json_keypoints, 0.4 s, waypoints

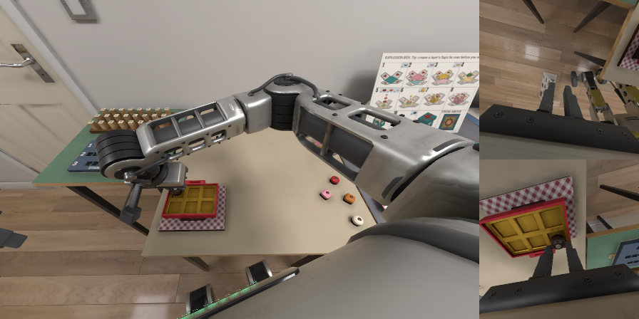R 383 63 887, 29 -10 -95, 32 95 0, 25. L 321 339 956, 0 0 -100, -33 -94 0, 18. Base. Head -20 50. Camera 112 -26 1266, 60 -22 -77, -34 -94 0
{"right": {"points": [348.6, 74.7, 1000.9, 376.1, 41.5, 886.7, 390.5, 84.3, 886.6]}, "left": {"points": [320.4, 339.4, 1075.7, 314.5, 321.4, 955.7, 327.0, 357.4, 955.7]}, "base": [0.0, 0.0, 0.000], "head": [-0.347, 0.874]}

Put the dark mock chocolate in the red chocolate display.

{"right": {"points": [349.0, 74.8, 993.5, 375.1, 38.2, 879.3, 392.1, 87.6, 879.3]}, "left": {"points": [320.5, 339.3, 1075.5, 314.4, 321.2, 955.5, 326.9, 357.3, 955.5]}, "base": [0.1, 0.0, 0.000], "head": [-0.344, 0.874]}
